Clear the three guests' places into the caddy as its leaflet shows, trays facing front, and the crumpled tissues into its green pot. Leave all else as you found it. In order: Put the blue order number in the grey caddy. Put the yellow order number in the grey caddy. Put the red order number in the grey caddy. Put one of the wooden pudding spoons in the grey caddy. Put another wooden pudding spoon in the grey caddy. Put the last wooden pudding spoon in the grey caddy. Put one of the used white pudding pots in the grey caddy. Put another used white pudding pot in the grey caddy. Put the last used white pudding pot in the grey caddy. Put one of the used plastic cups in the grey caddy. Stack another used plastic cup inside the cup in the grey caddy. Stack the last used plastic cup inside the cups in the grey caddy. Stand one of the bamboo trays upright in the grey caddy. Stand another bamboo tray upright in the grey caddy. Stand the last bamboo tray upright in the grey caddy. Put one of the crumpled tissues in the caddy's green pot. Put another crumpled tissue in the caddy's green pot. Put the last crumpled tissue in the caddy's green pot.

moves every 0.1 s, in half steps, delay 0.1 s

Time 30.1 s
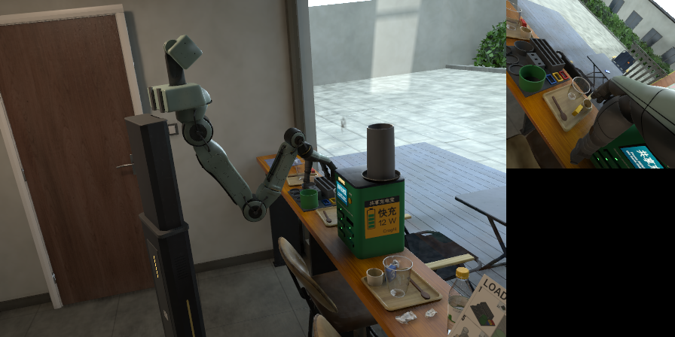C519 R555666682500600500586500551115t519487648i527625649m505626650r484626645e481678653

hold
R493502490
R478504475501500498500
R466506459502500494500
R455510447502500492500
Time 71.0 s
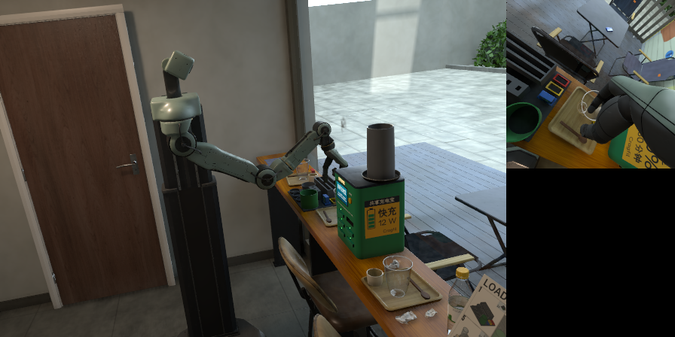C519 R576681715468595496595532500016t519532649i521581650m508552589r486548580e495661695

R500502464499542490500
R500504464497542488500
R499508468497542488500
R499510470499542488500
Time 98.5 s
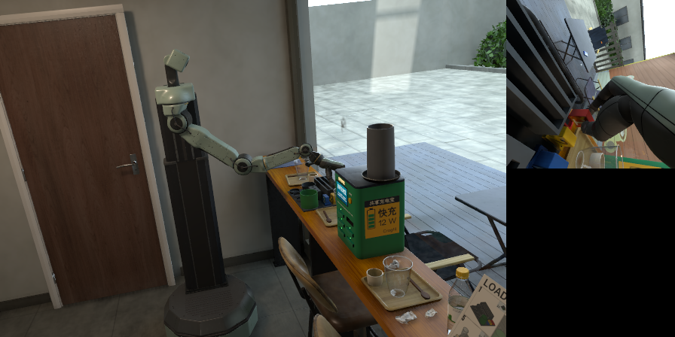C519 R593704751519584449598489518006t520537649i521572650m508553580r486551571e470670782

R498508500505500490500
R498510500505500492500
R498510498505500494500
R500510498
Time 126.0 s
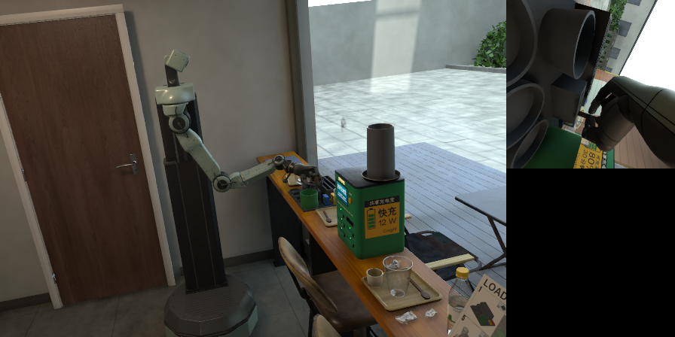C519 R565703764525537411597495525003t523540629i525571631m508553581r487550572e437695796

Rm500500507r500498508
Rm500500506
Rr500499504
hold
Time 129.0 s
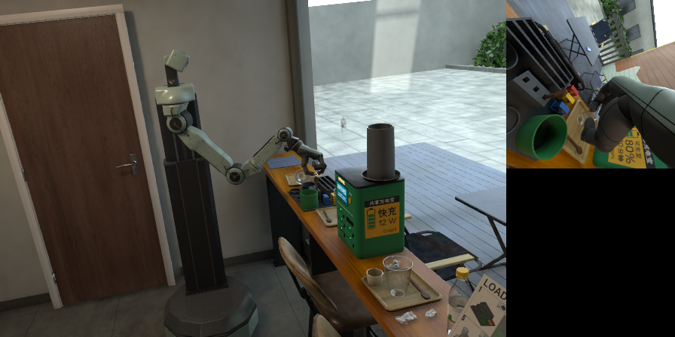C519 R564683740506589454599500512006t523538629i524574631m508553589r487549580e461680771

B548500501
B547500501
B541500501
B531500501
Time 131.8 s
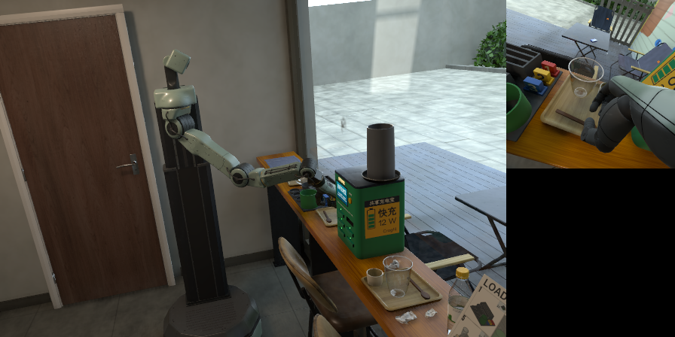C519 R566711700483592535599516505006t523538629i524574631m508553589r487549580e472661717

R503544510504502498500
R501526508
R500508504
hold
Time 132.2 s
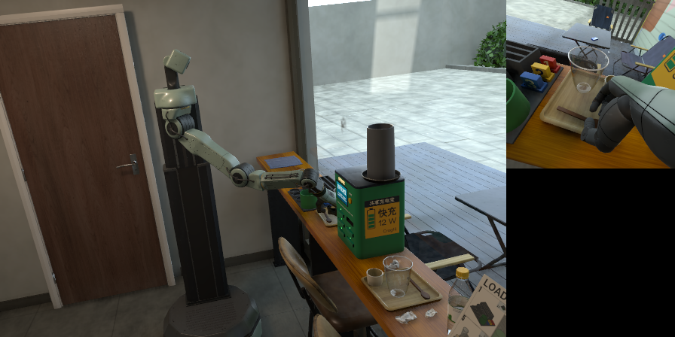C519 R567715701484592535599516505006t523538629i524574631m508553589r487549580e471662717

hold
R502512504
R503524508
R501526510
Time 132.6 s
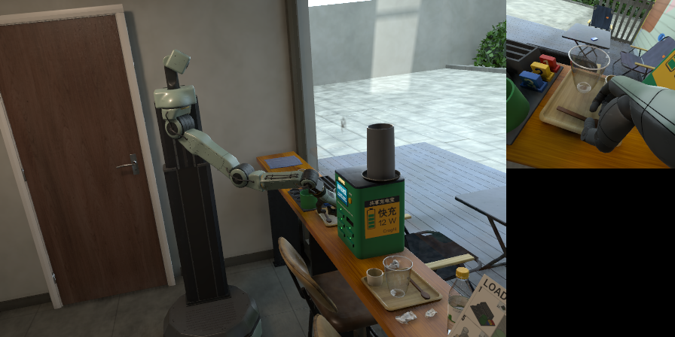C519 R567718702484592535599516505006t523538629i524574631m508553589r487549580e471663718

R499522508
R497518506
R499514506t500502500i500498500
R504510504t500502499i500498499
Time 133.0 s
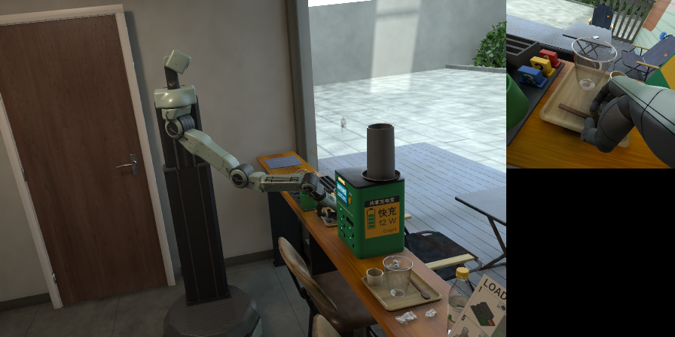C519 R567722704484592535599516505006t523539629i524574631m508553589r487549580e471664719

R508508501498502498500t500504498i500496498m500500498r500500497
R508504499499502494500t500499500i500499500m500500501r500500501
R508502501501500490500t500501500i500498500m499500500r500500499
R508502501501500486500t500499501i500501501m500500501r500500502
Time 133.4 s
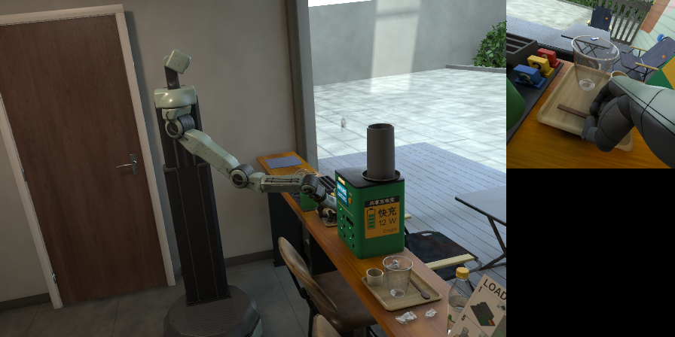C519 R569723704488593535599511504003t523540628i524572630m508553589r487548579e470665719

R508502499502500484500
R506500499500500482500m500500501r500500501
R506498501500500482500
R502500500501500488500t499501500
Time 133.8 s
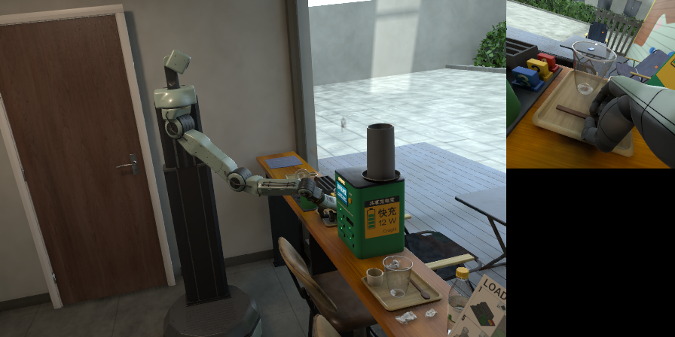C519 R571723704501594535600497504004t523539629i524572631m508553590r487548580e466670720

hold
hold
R502502502
Rt499503500i500498500
Rt499506500i500495500
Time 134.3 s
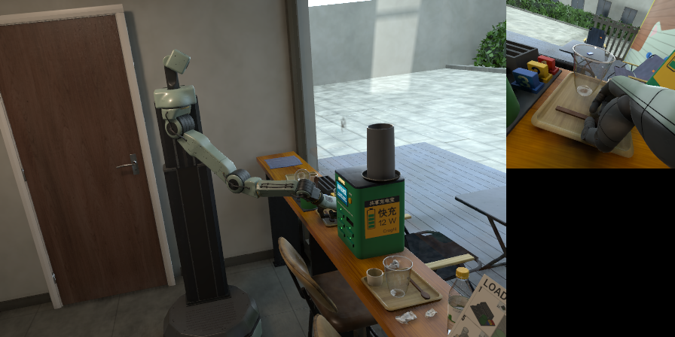C519 R571723704502593536600497504003t522540629i524572631m508553590r487548580e466670720

R500502500
Rt500505500i501495500
Rt500500499i500497500
Rt500501498i500497498m500500499r500500499
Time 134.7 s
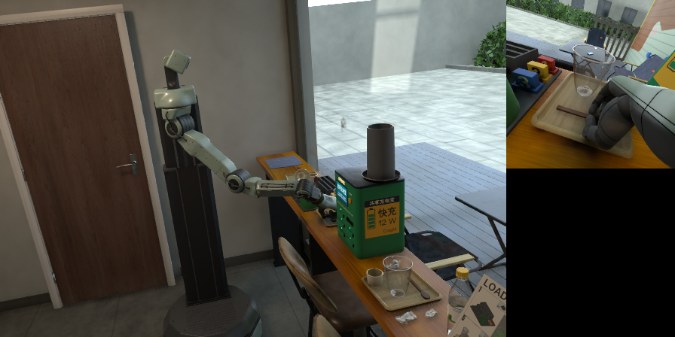C519 R571723704502593536600497504000t522544630i525568632m508553590r487548580e466670720

Rt501503498i501496497m500499496r500500496
hold
Ri501495498m500500496r500500496
Rt500504498m500500496r500500497
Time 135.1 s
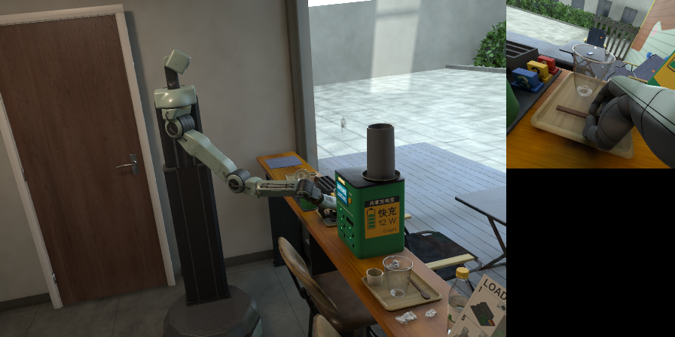C519 R571723704502593536600497504000t523544629i525568631m508552586r487549576e466670720

Rm500500496r500500497
R500498500m500500496r500500497
R503486494m500500496r500501497
R505470488t500503499i500496498m500501497
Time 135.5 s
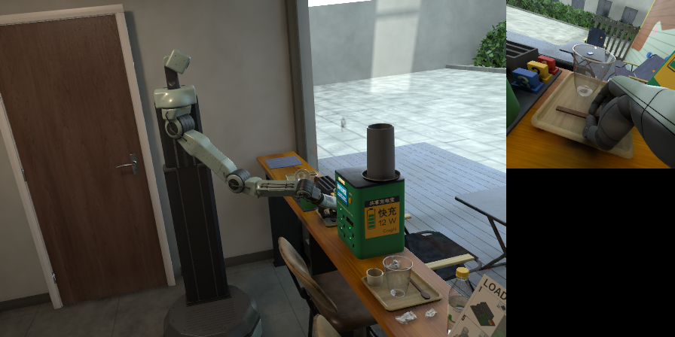C519 R571722704501593536600497504000t522544629i525568631m508552581r487549572e466670720

R508454485498500500500t500502499i500497498m500501499r500502499
R506446482496500500500m500501501r500501501
R493442491490500499500m500500502
R480440502484500498500t501503499m500500502
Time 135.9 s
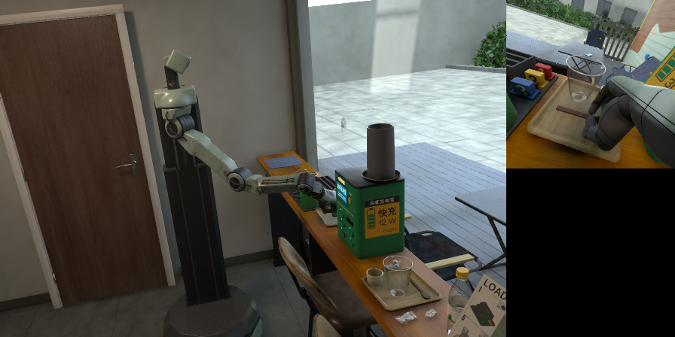C519 R572710700502595532600496504000t522543629i524567631m508553580r487550572e467668719

R471444509480498498500
R464448516476498498500
R462452522474498497500t500504498r500499501
R461454528470498497500r500499500
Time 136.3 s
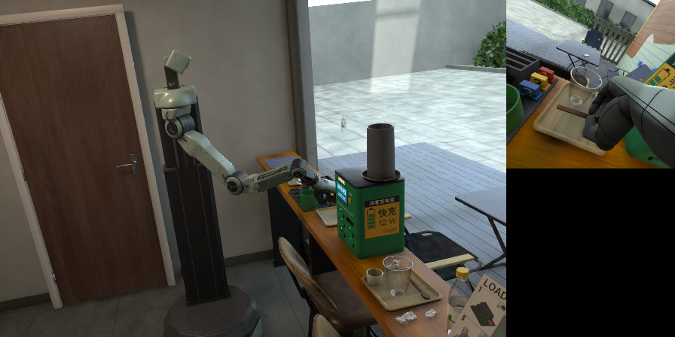C519 R566700702505598517600494505000t522543629i525567631m508553581r487550572e461677725

R460456536468498497500t501505498i501496498m500500499r500500499
R461458548466498499500m500500498r500501498
R467462563460498498500r500501498
R476468578456498496500m500500498
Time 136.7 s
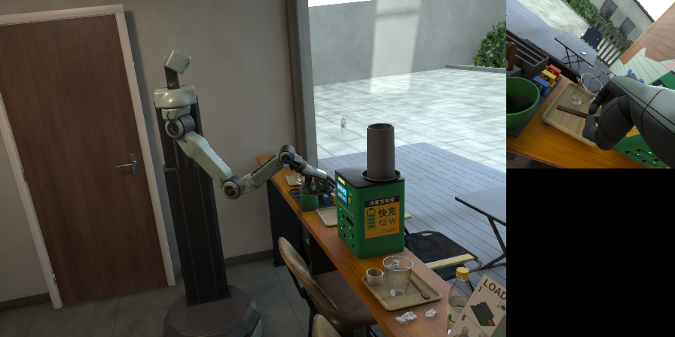C519 R557689712509599487599492508000t522544629i525567631m508553579r487551571e457684736

R483474589456498496500r500500499
R488480595456498498500
R490484597456498498500
R490486597456498496500
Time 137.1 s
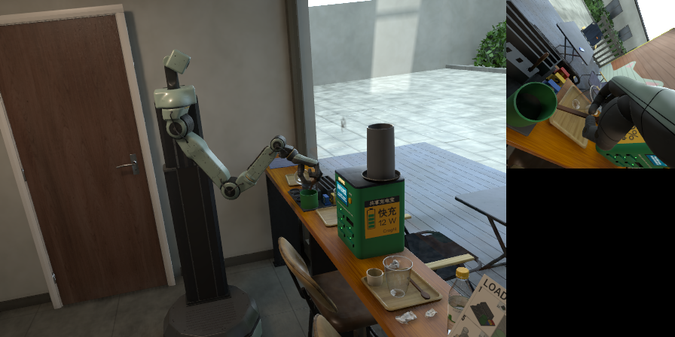C519 R554684730513589456599492512000t523544629i525567631m508553578r487551570e453690754

R490488597456498496500
R496490598456498496500
R507492593458498496500
R517494586460498498500
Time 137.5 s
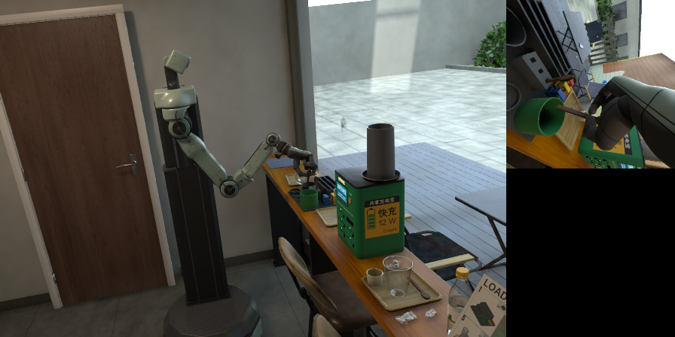C519 R553681748516572432599492515000t523544629i525567631m508553578r487551570e448692769

R526496577462498496500
R531498569466498497500i500497498
R530500561472498497500t500504498m500500501
R527510551476498496500t500503498i500497499m500500502r500500501
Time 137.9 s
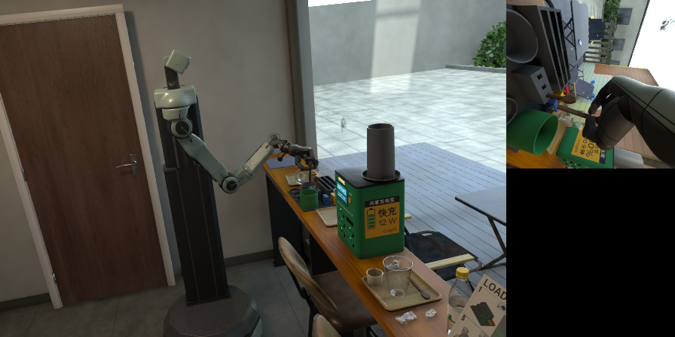C519 R560679766518548414598495518000t522544629i524568631m508553578r487551570e450689779

R520526536482498498500m500500503r500499502
R514536524488498499500
R507534511r500499502
R500526502
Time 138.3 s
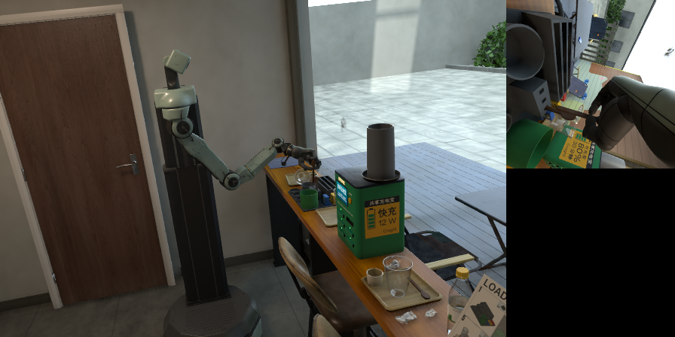C519 R563685771519539410598495519000t522544629i524568631m508553581r487549572e449689782

R498512498
R498504498
hold
R500500500
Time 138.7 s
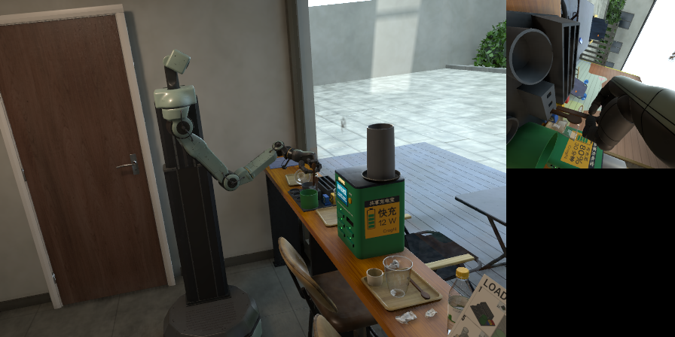C519 R563687771520539410598495519000t522544629i524568631m508553581r487549573e448690781

R500502500500500498500
R498510502499502494500
R498516504499502492500
R500514502499502492500
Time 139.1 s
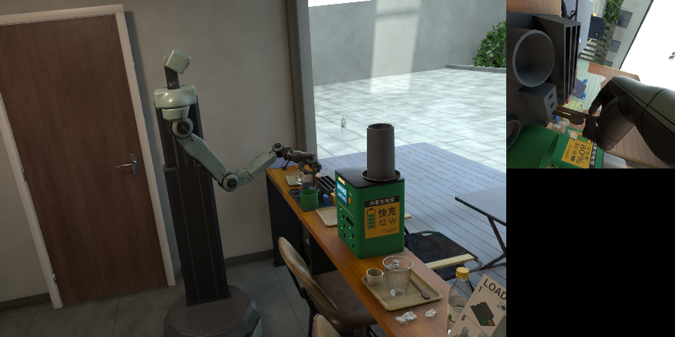C519 R563689772520538410598492518000t522544629i524568631m508553581r487549573e447690781

R500510500498502496500
hold
hold
R498500500
hold
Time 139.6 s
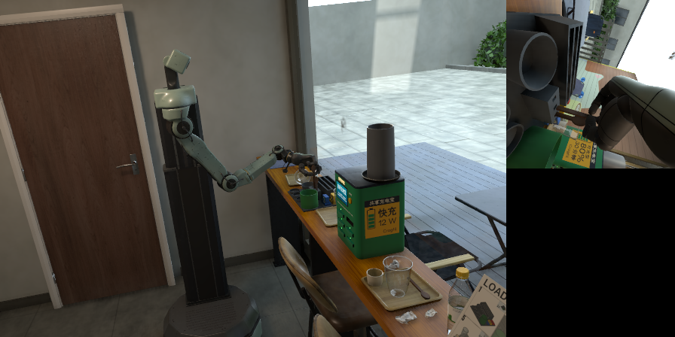C519 R563690772520537409598490518000t522544629i524568631m508553581r487549573e447691781

hold
R500500500500502498500
hold
R500500500
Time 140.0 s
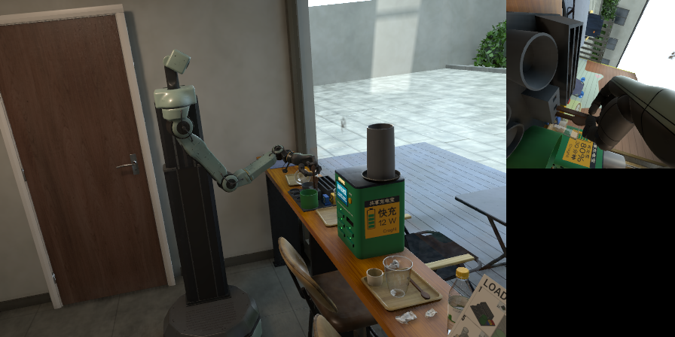C519 R563690772520537409598489517000t522544629i524568631m508553581r487549573e447691781

R500502500
R500506500
R500510500
R500514500
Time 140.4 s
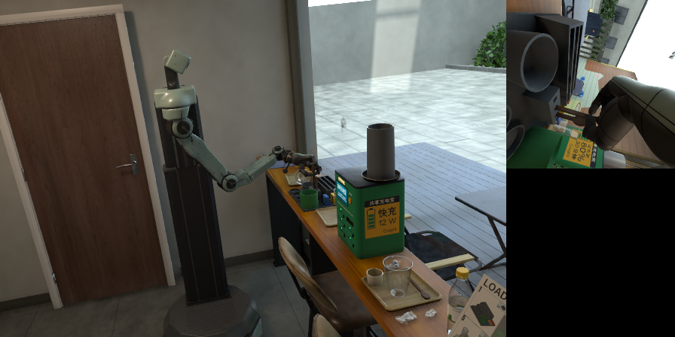C519 R563692772520537409598489517000t522544629i524568631m508553581r487549573e447691781

R500516500
R500510500
hold
hold
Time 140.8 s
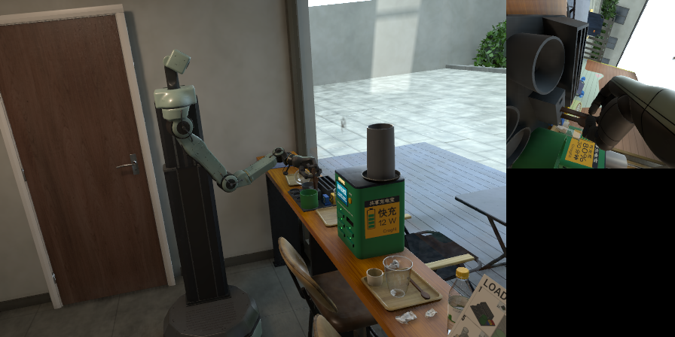C519 R563694772520537409598489517000t522544629i524568631m508553581r487549573e446691781

R500512500500502500500
R500524500
R500528500498500500500
R498530500
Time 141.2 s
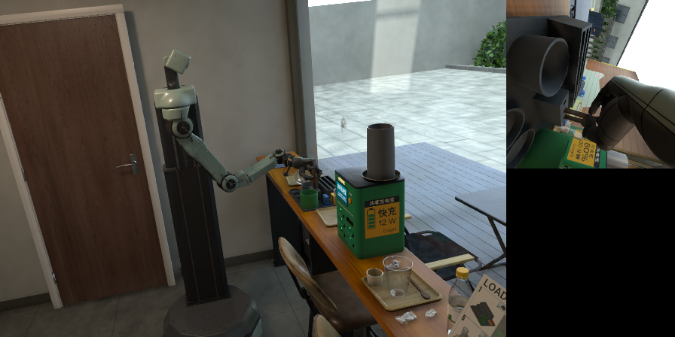C519 R563698772519536409598489516000t522544629i524568631m508553581r487549573e446691781

R498530500
R500526500
R500516500
hold
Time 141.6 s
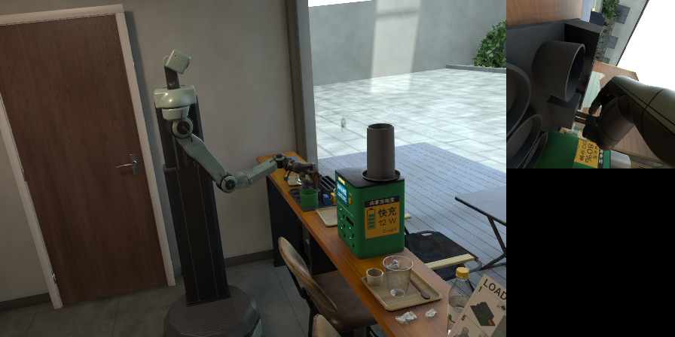C519 R563703772519536409598489516000t522544629i524568631m508553581r487549573e445692781

hold
Rt501502499i501498498m500500501
Rt500501500i500499500
Rt500499500i500501500m500500499
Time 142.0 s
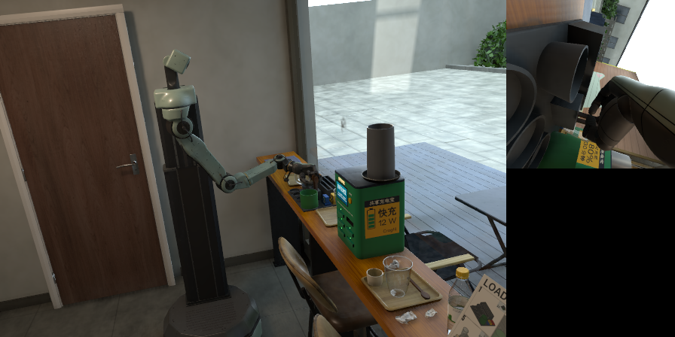C519 R563703772519536409598489516000t522544629i525568631m508553582r487549573e445692781

Rm500500499
Rt500498500i500502500
Rt500496500i499505500m500500503r500499503
Rt500495500i499506500m500500506r500499505
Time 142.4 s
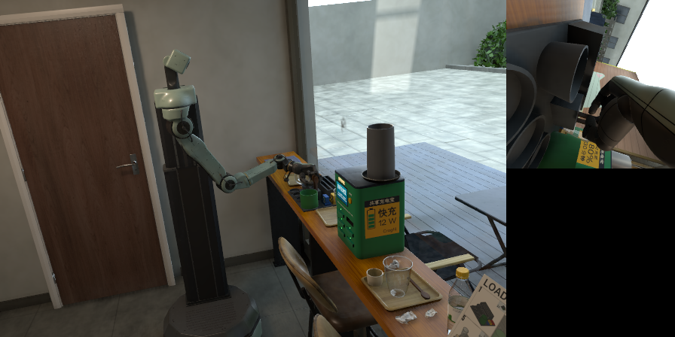C519 R563703772519536409598489516001t522542629i524570631m508553582r487549573e445692781

Rt500497499i499504499m500500506r500499505
Rm500499504r500500504
Rm500500503
hold
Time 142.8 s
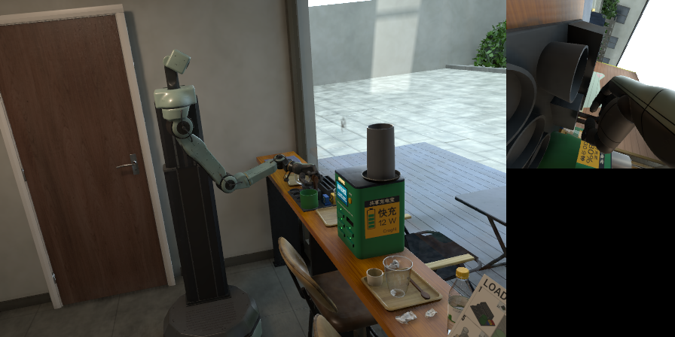C519 R563703772519536409598489516005t522539628i524574631m508552588r487548579e445692781

hold
hold
R489490509504500500500
R476480516508498501500
R457480508514496503500t500499501
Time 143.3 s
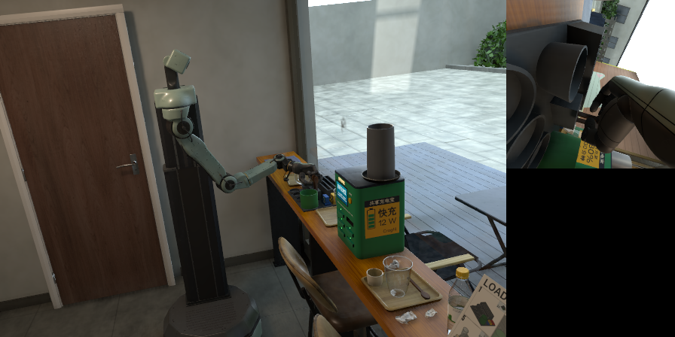C519 R561702774520539410598489517006t522539628i524574631m508553589r487548579e443692781

R442484494520496504500
R434486479525496507500
R433488467529496507500
R437488447533496507500
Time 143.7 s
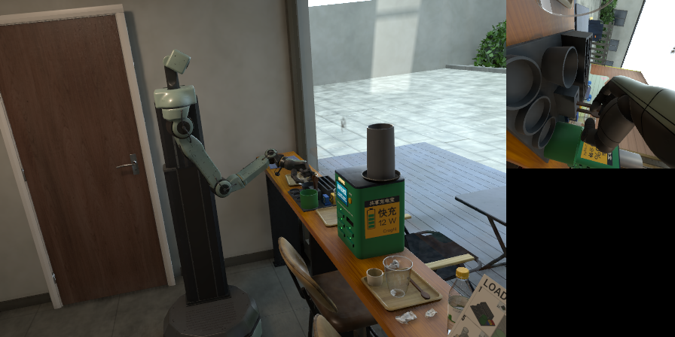C519 R547699770522556420598489519007t522538629i524574631m508553589r487548579e433698774

R445486428535494510500
R458486415535494510500
R471488411535496510500
R477490411533496509500
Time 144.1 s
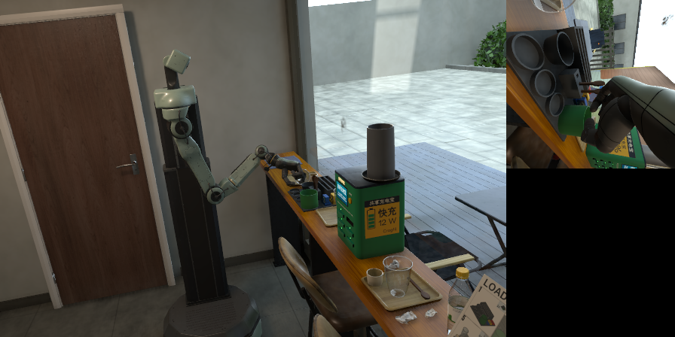C519 R538697756521574437597490521007t522538629i524574631m508553589r487548579e427701764

R480490416529494509500
R484490420527496507500
R487492428523496506500
R488494438519496506500
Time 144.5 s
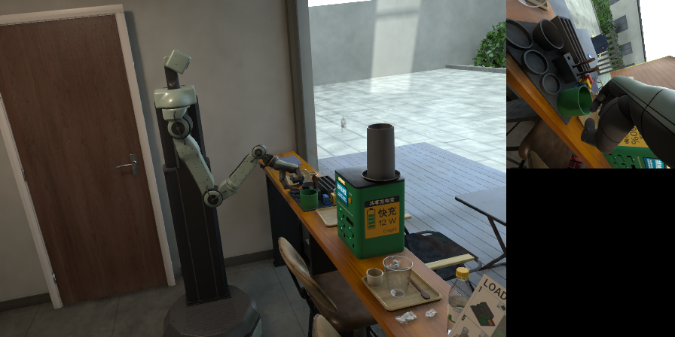C519 R533696737519589458597491524007t522538629i524574631m508553589r487548579e429701756

R491494451516498504500
R493496467512500503500
hold
hold
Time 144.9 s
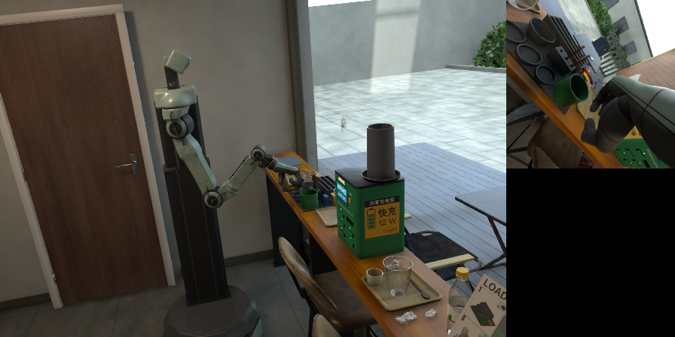C519 R532695730517593466597491524007t522538629i524574631m508553589r487548579e431700751

hold
hold
B501500500
B504500500
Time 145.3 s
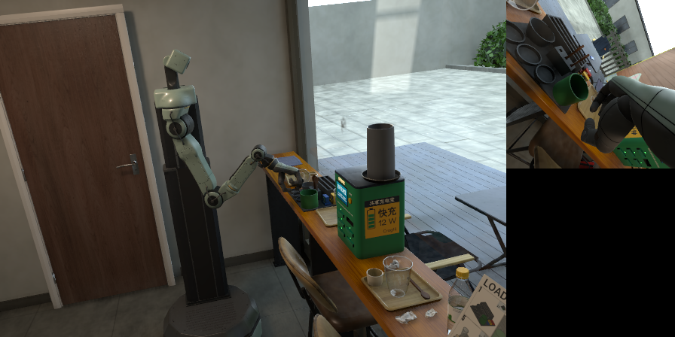C519 R532695730517593466597491524007t522538629i524574631m508553589r487548579e431700751

B509500500
B514500500
B519500500
B523500501
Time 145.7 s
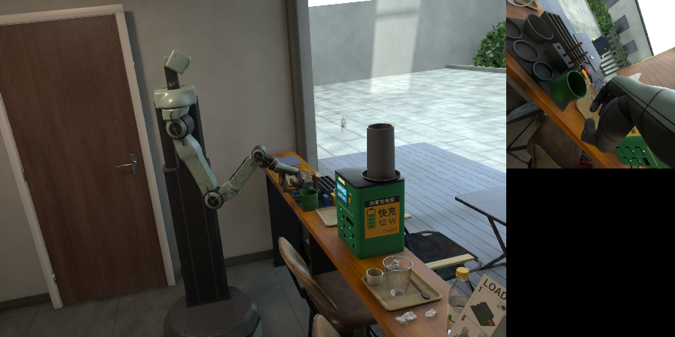C519 R532695726517592466597491524007t522538629i524574631m508553589r487548579e432700746

B527500501
B531500501
B535500500
B539500500
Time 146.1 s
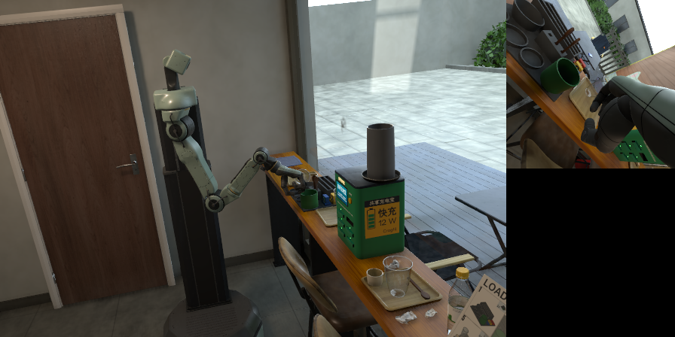C519 R535695711517592466597491524007t522538629i524574631m508553589r487548579e434700732

B543500500
B547500501
B550500501
B552500500
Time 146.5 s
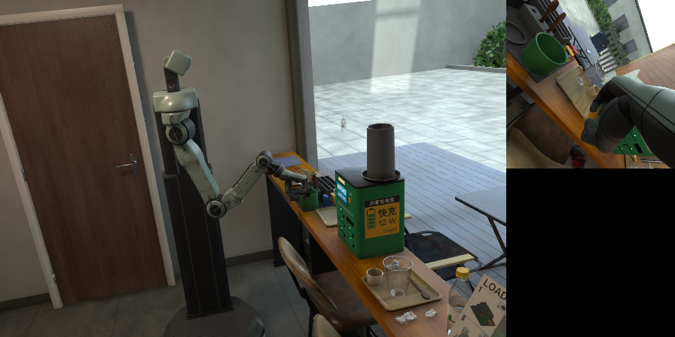C519 R539695691517593466597491524007t522538629i524574631m508553589r487548579e438700712

B555500500
B558500501
B560500501
B561500500
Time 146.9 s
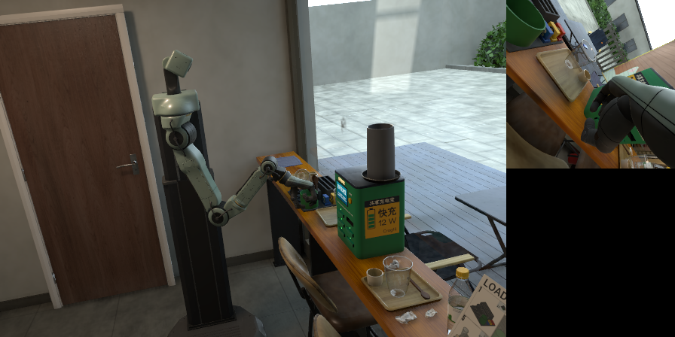C519 R543695669517593466597491524007t522538629i524574631m508553589r487548579e443700687

B563500500
B564500501
B565500501
B566500501
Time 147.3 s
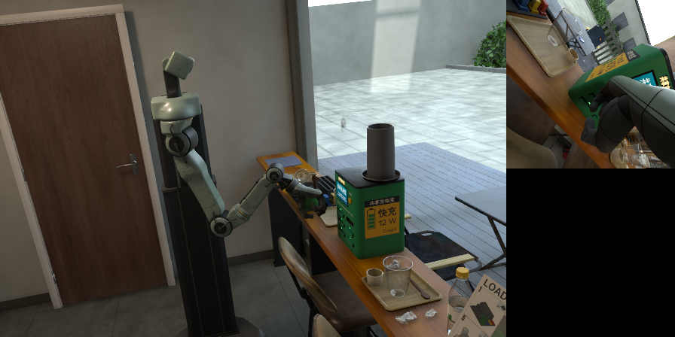C519 R548695638517593466597491525007t522538629i524574631m508553589r487548579e448700659

B565500500
B565500500
B565500501
B564500501
